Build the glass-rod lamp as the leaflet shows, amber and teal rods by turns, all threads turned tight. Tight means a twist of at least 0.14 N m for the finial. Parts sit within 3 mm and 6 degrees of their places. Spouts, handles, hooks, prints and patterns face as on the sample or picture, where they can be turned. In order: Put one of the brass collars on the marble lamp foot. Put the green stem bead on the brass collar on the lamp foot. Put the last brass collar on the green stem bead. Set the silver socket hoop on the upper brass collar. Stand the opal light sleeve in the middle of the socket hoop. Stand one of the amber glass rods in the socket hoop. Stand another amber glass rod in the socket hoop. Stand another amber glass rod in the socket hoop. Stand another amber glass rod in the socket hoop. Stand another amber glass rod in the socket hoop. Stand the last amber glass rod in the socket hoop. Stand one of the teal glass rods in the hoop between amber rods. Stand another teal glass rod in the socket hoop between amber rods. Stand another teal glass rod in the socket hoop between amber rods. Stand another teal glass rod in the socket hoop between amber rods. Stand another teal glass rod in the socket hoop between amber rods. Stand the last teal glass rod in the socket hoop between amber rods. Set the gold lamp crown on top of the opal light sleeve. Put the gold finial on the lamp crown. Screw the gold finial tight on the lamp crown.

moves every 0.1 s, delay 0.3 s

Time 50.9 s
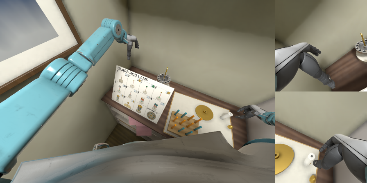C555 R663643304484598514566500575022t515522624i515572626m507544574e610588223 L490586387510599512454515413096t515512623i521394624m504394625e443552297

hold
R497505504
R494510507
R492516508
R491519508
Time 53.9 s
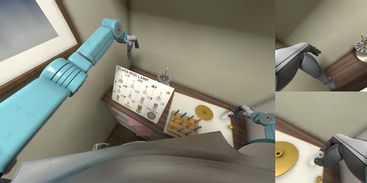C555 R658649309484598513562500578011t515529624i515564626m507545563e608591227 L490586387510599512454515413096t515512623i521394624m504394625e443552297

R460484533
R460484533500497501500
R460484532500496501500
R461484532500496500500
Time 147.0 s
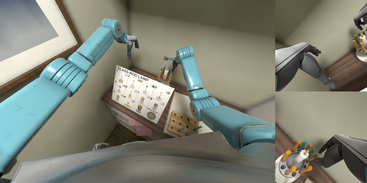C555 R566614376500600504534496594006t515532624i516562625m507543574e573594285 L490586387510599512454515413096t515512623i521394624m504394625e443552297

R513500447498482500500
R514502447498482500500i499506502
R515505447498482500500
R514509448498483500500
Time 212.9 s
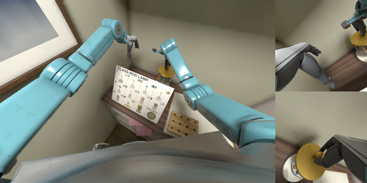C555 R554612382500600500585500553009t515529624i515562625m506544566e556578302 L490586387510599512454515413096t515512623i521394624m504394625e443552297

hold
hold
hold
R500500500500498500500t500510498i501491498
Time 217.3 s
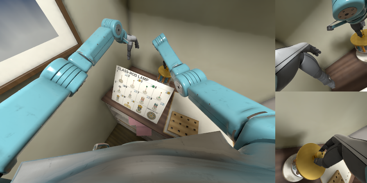C555 R554612382500600500598500518013t515528624i515565626m507545563e550571306 L490586387510599512454515413096t515512623i521394624m504394625e443552297

R501500499499448500500i500502500e544526478
R500500500499445500500m500499504
R499500500500445501500i499501500m500499506
R499500500500445501500m500500506
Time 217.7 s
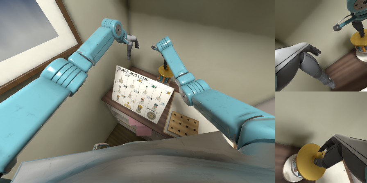C555 R554612382500600500575500566016t515525624i516567626m507545563e564583298 L490586387510599512454515413096t515512623i521394624m504394625e443552297

R500500500500444501500i499501500m499500506
R500499501500444501500m499500505
R500499501500445501500m500499504
R500499501499445501500m500500502
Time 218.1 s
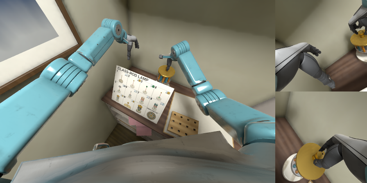C555 R553612382501600500503500600017t515524624i515568626m507544569e581584293 L490586387510599512454515413096t515512623i521394624m504394625e443552297

R500499501500456502500t500505500i500494500m500500502
Rm500500501
R500500500500497501500t500505500i500494500
R500499500500503500500t500501500i500498500
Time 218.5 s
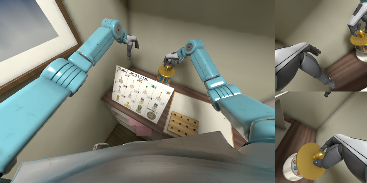C555 R553612382501600500430501571017t515524624i515569626m506543573e584575299 L490586387510599512454515413096t515512623i521394624m504394625e443552297

R500500500500509500500t500507498i501492497m500500499
R500500500500518500500t501514496i502485495m500500497
R501500500500529500500t502519494i503481493
R501500500500542500500i503483494m500500497
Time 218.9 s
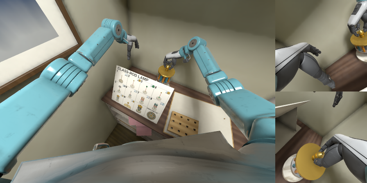C555 R553612382500600500425500566013t515527625i515565626m506543574e584575299 L490586387510599512454515413096t515512623i521394624m504394625e443552297

R500500500500552500500i503482494m500500497
R500500500500555500500m500500497
R500500500500556500500m500500497
R500500500500556500500
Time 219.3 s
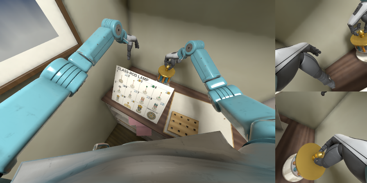C555 R553612382500600500467500594010t515529624i516563625m506544571e584582293 L490586387510599512454515413096t515512623i521394624m504394625e443552297

R500500500500556500500m500500497
R500500500499555499500
R500500500499553499500m500500497
R500499500500548499500
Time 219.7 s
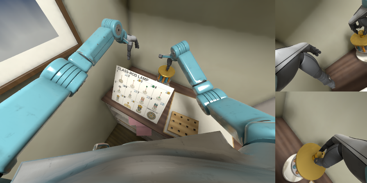C555 R554612382499600500547500588010t515529624i516563625m507544568e569584297 L490586387509599512454515413096t515512623i521394624m504394625e443552297

R500499500500543499500
R499499500500529500500m500501498
R499499499
hold
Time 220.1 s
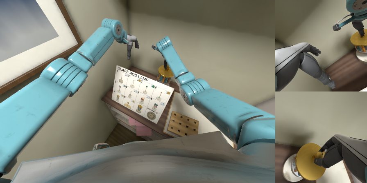C555 R554612382500600500595500532010t515528624i516562625m507544564e551572306 L490586387510599512454515413096t515512623i521394624m504394625e443552297

hold
hold
hold
R500500500499499500500t501511497i501489497
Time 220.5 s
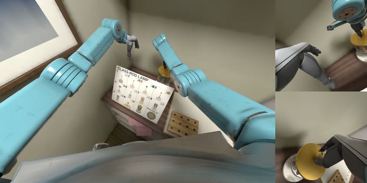C555 R554612382500600501599500515010t515528624i515563625m507545563e549569307 L490586387509599512454515413096t515512623i521394624m504394625e443552297

R500500500499495500500t500502500i500498500
R499499500500485500500t500499500i500501500
R500500500500474500500t500498500i501501500
R500500500500461500500t500498500i501501500e534531482
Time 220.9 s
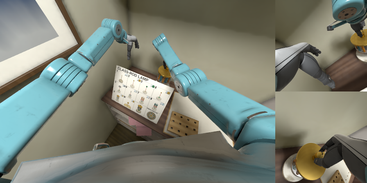C555 R554612382500600500598500519011t516528624i515564626m507545563e550570307 L490586387510599512454515413096t515512623i521394624m504394625e443552297

R500501500500451500500t500497500i500502500
R500501500500446500500t500498500
R500500500500444501500
R500500500500444501500i500502500m500500502
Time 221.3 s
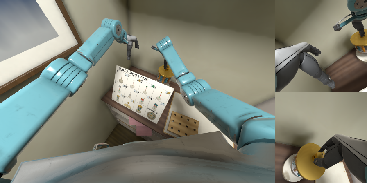C555 R554612382501600500574500567015t515526624i516566626m507545563e563582300 L490586387510599512454515413096t515512623i521394624m504394625e443552297

R500500501500445501500m500499506
R500500501500445501500
R501499501500445501500m500500506
R501499501499445501500m500500506
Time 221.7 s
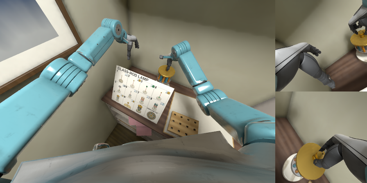C555 R553612382501600500501500600017t515525624i515568626m507544565e579585293 L490586387510599512454515413096t515512623i521394624m504394625e443552297

R501499501499449501500t500502500i500496499m499500506
R500499501501469502500t500505500i500494499
R499499500501491501500i500495500
R500500499500502500500t500499500i500496500
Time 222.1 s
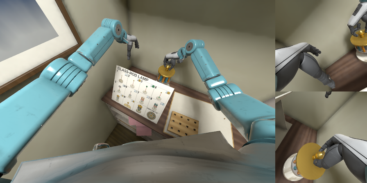C555 R553612382501600499429501570016t515525624i515568626m506543573e584575299 L490586387510599512454515413096t515512623i521394624m504394625e443552297

R501500500499506500500t500504499i500498499
R500500501500514500500t501510497i501491497m500500497
R500500500500524500500t501517496i502485495
R501500500500538500500t502518495i502484495m500500497
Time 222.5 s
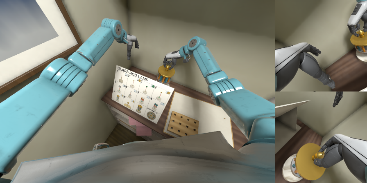C555 R553612382500600500425500567013t515526624i515565626m506544575e584575299 L490586387510599512454515413096t515512623i521394624m504394625e443552297

R501501500500549500500m500500497
R500500500500554500500t503517495i503484495m500500497
R500500500500555500500m500500497
R500500500500556500500m500500497
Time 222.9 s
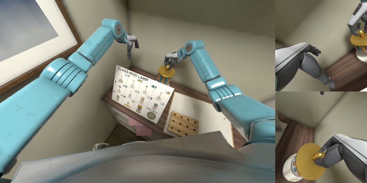C555 R553612382500600500469500595010t515529624i515563625m506544571e585581294 L490586387510599512454515413096t515512623i521394624m504394625e443552297

R500500500500556500500
R500500500500556499500m500500497
R500500500500555499500
R500500500500550499500t504517495m500500497
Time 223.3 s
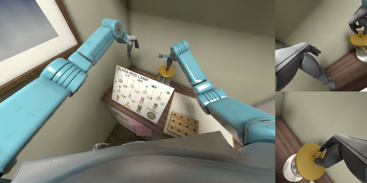C555 R554612382499600500549500587010t514529624i517563625m506544567e571584296 L490586387509599512454515413096t515512623i521394624m504394625e443552297

R500500500499545499500
R500500500499535500500
R500500500500518500500i501485495m500501499
hold
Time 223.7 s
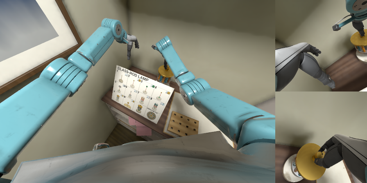C555 R554612382500600500595500531010t514529624i517563625m506544564e553574305 L490586387509599512454515413096t515512623i521394624m504394625e443552297

hold
hold
R500500500500498500500t503510498i501491498
R500500500500495500500t500501500i500499500
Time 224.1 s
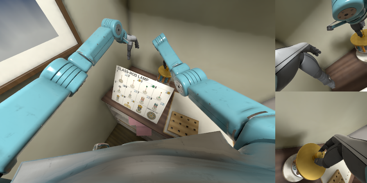C555 R554612382500600500599500515010t514529624i516563625m506545563e549569307 L490586387510599512454515413096t515512623i521394624m504394625e443552297

R500500500500485500500t500499500i500501500
R500500500499474500500t500499500
R500501500499461500500t500498500i501501500e534529482
R500501500500451500500i501502500
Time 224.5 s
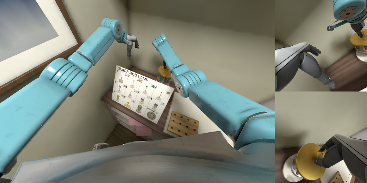C555 R554612382500600500597500526013t514527624i516565625m506545563e552573306 L490586387510599512454515413096t515512623i521394624m504394625e443552297

R500501500500446500500t499498500
R500500500500444501500t500499500i500501500m500499502
R500500500500444501500i499501500m500499506
R500500500500444501500i499502500
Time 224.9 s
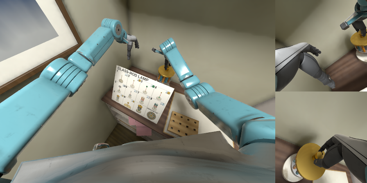C555 R553612382501600500559500581016t514525624i517567625m506545563e568584298 L490586387510599512454515413096t515512623i521394624m504394625e443552297

R500500500500445501500i499502500m500500506
R500499501500445501500m500500502
R500498501500445501500m500500502
R500499501500449502500t501503500i500497500m500500504
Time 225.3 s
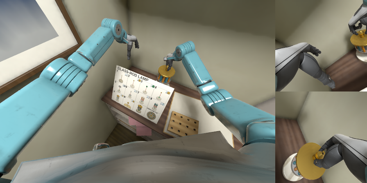C555 R553612382501600500480501598017t514525624i516569625m506544569e583583293 L490586387510599512454515413096t515512623i521394624m504394625e443552297

R500499501500469502500t501505500i500495500
R499499501500491501500
R500499500500502500500t500499500i499495500
R500500500500506500500t500499500i500495500
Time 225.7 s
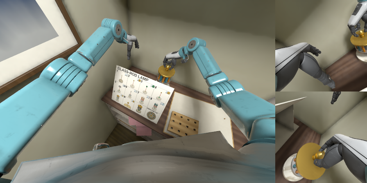C555 R553612382500600500423500564013t515527624i516567626m506543573e584574299 L490586387510599512454515413096t515512623i521394624m504394625e443552297

R501500501500514500500t500501500i500499500
R501500500500524500500t501509498i501493498m500500499
R501501499500537499500t502516496i502487495m500500497
R501501500500549499500t502519494i503482493
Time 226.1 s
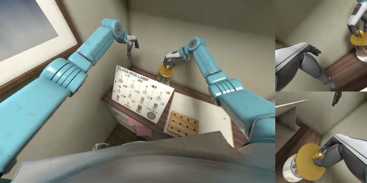C555 R553612382500600500430500571013t515526625i515563626m506544574e585576298 L490586387510599512454515413096t515512623i521394624m504394625e443552297

R500500500500554500500m500500497
R500500500500555501500i502482494m500500497
R500500500500556500500m500500497
R500500500500556499500m500500497
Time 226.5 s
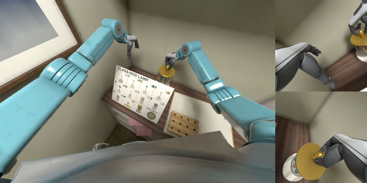C555 R553612382501600500489500599009t515530624i516563625m506544571e583582294 L490586387510599512454515413096t515512623i521394624m504394625e443552297

R500500500500556499500
R500500500500555500500i503482494m500500497
R500500500500550499500
R500500500499545499500m500500497
